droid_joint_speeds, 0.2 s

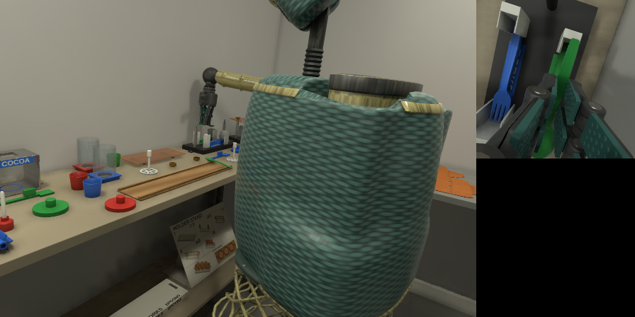R joints 102 40 84 76 -76 -93 -72, 885 -265 135, -3 9 -100, 96 29 0, 10. Torso joints 539. Base. Camera -468 664 404, 73 -63 -26, -63 -77 10

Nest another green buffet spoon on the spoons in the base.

[-0.06, 0.02, -0.06, 0.04, -0.02, 0.11, 0.00, 0.94, -0.001, 0.000, 0.000, 0.00]
